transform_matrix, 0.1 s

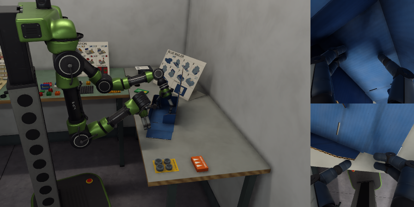R 464 -150 836, 24 7 -97, -13 -99 -11, 45, tips 0 -31 129, 12 30 131, -12 31 131. L 669 7 819, 0 1 -100, 38 -93 -1, 73, tips 0 45 145, 12 -44 147, -12 -44 147. Base. Camera -28 -1275 1613, 39 80 -46, 91 -42 4
right matrix: 0.962 -0.132 0.240 0.464 -0.153 -0.986 0.072 -0.150 0.227 -0.106 -0.968 0.836; gripper: 0.045; thumb: 0.000 -0.031 0.129; index: 0.012 0.030 0.131; middle: -0.012 0.031 0.131
left matrix: 0.927 0.376 0.002 0.669 0.376 -0.927 0.010 0.007 0.005 -0.008 -1.000 0.819; gripper: 0.073; thumb: 0.000 0.045 0.145; index: 0.012 -0.044 0.147; middle: -0.012 -0.044 0.147
base: 0.000 0.000 0.000

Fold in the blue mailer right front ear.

right matrix: 0.962 -0.132 0.239 0.466 -0.153 -0.986 0.072 -0.150 0.226 -0.106 -0.968 0.835; thumb: 0.000 -0.032 0.129; index: 0.012 0.030 0.130; middle: -0.012 0.032 0.130
left matrix: 0.926 0.376 -0.006 0.667 0.376 -0.926 0.011 0.008 -0.001 -0.012 -1.000 0.801; gripper: 0.058; thumb: 0.000 0.045 0.146; index: 0.012 -0.038 0.148; middle: -0.012 -0.039 0.148
